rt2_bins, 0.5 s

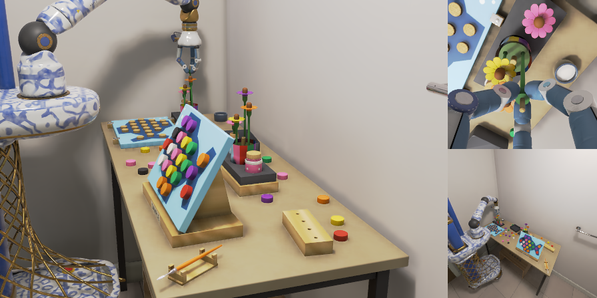R 594 266 213, -1 -1 -100, 100 1 -1, 7, tips 0 -11 146, 10 5 146, -10 6 146. Base. Camera 141 -1730 535, 27 91 -30, 96 -28 -1

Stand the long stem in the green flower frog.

0 128 128 121 128 128 128 242 128 113 136 146 139 141 110 137 140 128 128 128
